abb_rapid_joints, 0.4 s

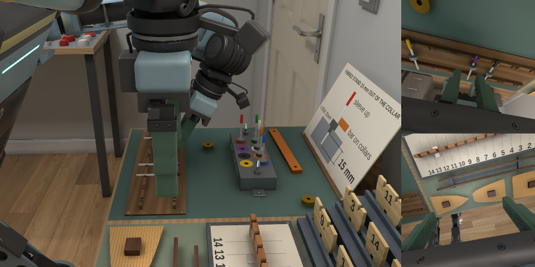R joints 4 132 36 109 127 -82 38, 445 -319 1085, 0 0 -100, 0 -100 0, 110. L joints 126 18 -104 87 124 -91 66, 439 58 910, -47 -1 -88, 2 -100 0, 24. Torso joints 382. Base. Camera 472 -709 1303, 2 90 -44, 100 -2 0
T_ROB_R: MoveAbsJ [4.5,132.0,35.6,108.6,127.0,-82.1,37.8], vmax, fine, tool0;
T_ROB_R: g_MoveTo 110.0;
T_ROB_L: MoveAbsJ [126.1,18.0,-103.6,86.6,123.7,-90.5,65.7], vmax, fine, tool0;
T_ROB_L: g_MoveTo 24.4;
Set_torso [382.2];
Set_base [0.0,0.0,0.0];

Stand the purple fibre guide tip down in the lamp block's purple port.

T_ROB_R: MoveAbsJ [4.5,131.9,35.7,108.6,127.0,-82.1,37.8], vmax, fine, tool0;
T_ROB_L: MoveAbsJ [118.7,13.9,-102.7,76.7,132.4,-98.7,62.2], vmax, fine, tool0;
Set_base [-0.1,0.0,0.0];
